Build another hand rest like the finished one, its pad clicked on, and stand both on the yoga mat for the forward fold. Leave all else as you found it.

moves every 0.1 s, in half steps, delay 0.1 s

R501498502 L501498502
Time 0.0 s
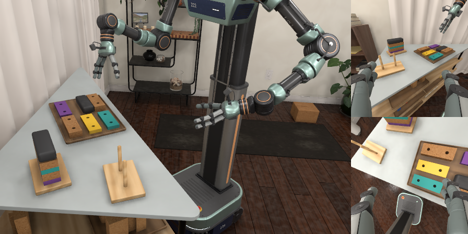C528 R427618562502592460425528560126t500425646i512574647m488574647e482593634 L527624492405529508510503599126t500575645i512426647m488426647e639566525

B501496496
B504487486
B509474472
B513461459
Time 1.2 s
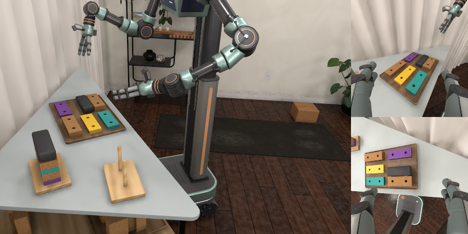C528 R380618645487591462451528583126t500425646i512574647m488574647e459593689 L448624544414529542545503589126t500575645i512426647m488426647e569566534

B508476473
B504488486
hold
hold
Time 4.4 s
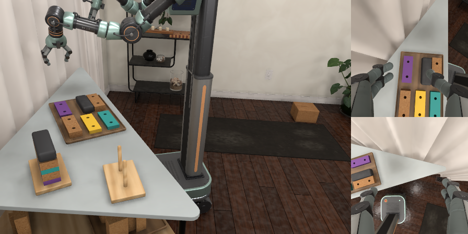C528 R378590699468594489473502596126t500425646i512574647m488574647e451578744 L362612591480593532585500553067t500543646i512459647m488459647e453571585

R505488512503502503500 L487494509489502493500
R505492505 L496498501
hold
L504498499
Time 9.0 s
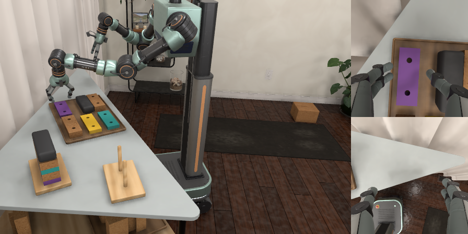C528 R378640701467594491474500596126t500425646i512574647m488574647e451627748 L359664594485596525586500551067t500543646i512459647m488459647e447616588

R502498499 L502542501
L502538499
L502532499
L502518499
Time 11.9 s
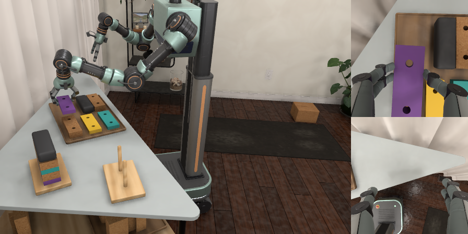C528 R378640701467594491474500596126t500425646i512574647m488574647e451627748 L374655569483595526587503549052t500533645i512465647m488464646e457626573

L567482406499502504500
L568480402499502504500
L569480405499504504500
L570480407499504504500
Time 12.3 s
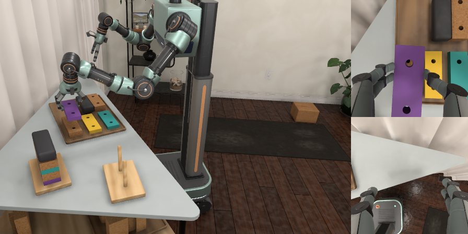C528 R378640701467594491474500596126t500425646i512574647m488574647e451627748 L388652549480594526588506547052t500533645i512465647m488464646e469628556

L572480408499502504500
L569480411501502504500
L572480408499504502500
L574480410500504500500
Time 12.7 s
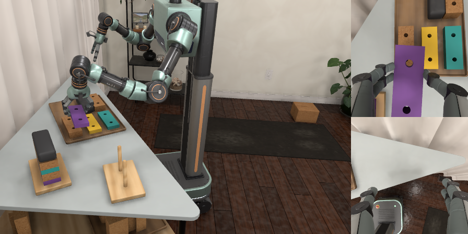C528 R378640701467594491474500596126t500425646i512574647m488574647e451627748 L402648529477594526589509545052t500533645i512465647m488464646e485624537

L575478412501504498500
L575478414501504498500
L575478412499504496500
L577480415500506494500
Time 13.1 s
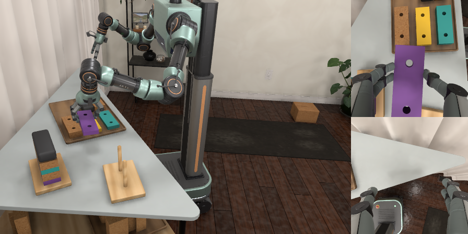C528 R378640701467594491474500596126t500425646i512574647m488574647e451627748 L417644511479594527590508543052t500533645i512465647m488464646e500613522

L576480417500506494500
L579484415500506494500
L580488416498506493500
L580496418498508493500
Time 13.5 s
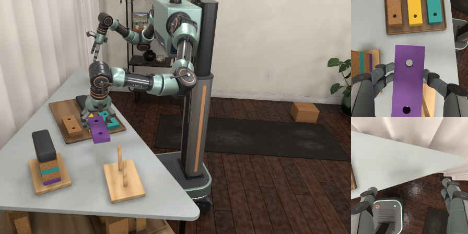C528 R378640701467594491474500596126t500425646i512574647m488574647e451627748 L433640493484595528592504539052t500533645i512465647m488464646e511601514

L580500418498508493500
L575506423499506496500
L567510427499504498500
L550514445
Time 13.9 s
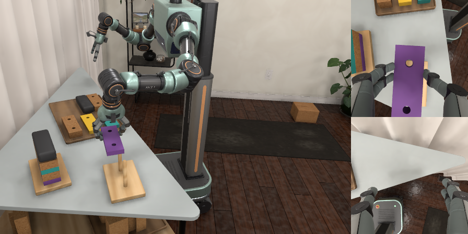C528 R378640701467594491474500596126t500425646i512574647m488574647e451627748 L449641475489595528594501534052t500533645i512465647m488464646e515594512

L532514465
L514508485
hold
L501498502
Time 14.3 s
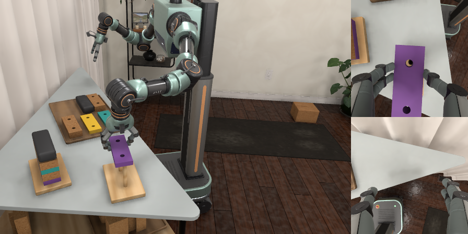C528 R378640700467594491474500596126t500425646i512574647m488574647e451627748 L456644466489595528594501533052t500533645i512465647m488464646e513593511

hold
hold
hold
L501496504
hold
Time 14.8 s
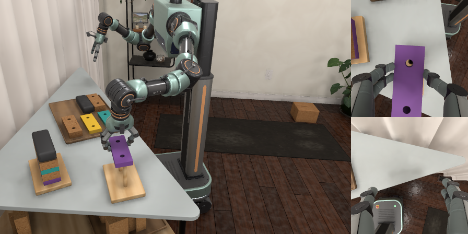C528 R378640700467594491474500596126t500425646i512574647m488574647e451627748 L456644466490596527594501533052t500533645i512465647m488464646e513593511

hold
hold
L507496506
L508496508498498501500
L509496506
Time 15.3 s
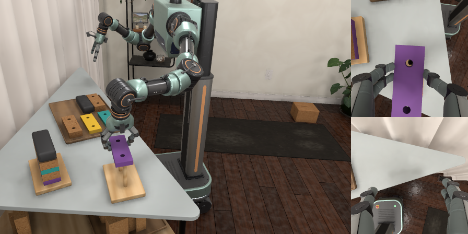C528 R378640700467594491474500596126t500425646i512574647m488574647e451627748 L457643467490596527594501534052t500533645i512465647m488464646e514593511

hold
hold
L499498502
hold
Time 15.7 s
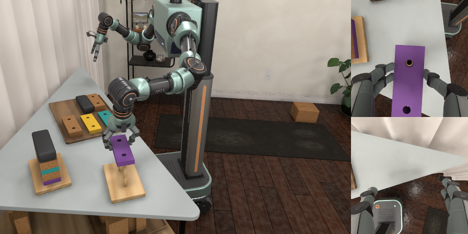C528 R378640701467594491474500596126t500425646i512574647m488574647e451627748 L457643467489596526594502534052t500533645i512465647m488464646e517591511

hold
hold
L503500503
L501504502
L501506504
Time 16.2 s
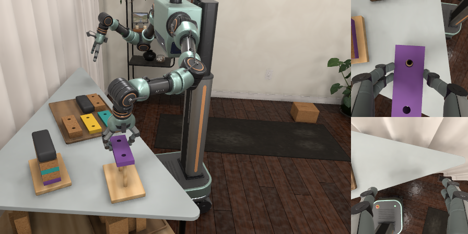C528 R378640700467594491474500596126t500425646i512574647m488574647e451627748 L457644467489596526594502534052t500533645i512465647m488464646e517591511

L501508504
L503508503
L503510503
hold
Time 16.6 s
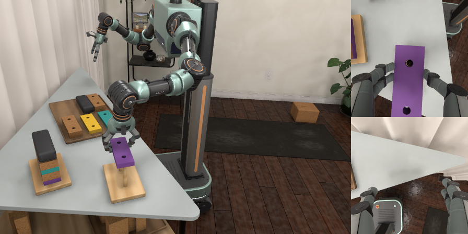C528 R378640701467594491474500596126t500425646i512574647m488574647e451627748 L457646467489596526594502534052t500533645i512465647m488465646e517592511

hold
hold
L502516501
L502536501
L502556501
